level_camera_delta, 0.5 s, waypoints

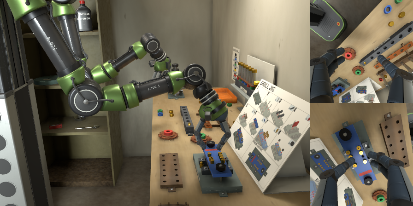R 171 414 868, -5 99 -11, -95 -1 31, 34, tips 0 -24 146, 12 24 147, -12 29 147. L 28 330 1337, 0 100 0, 75 0 66, 78, tips 0 48 146, 12 -47 147, -12 -47 147. Base. Camera 531, -1 29 96, 100 4 0

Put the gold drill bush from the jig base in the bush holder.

R457496537541555472566t500465500i500534500m500529500 L500500500500500500501t500500500m500500500 B500500500
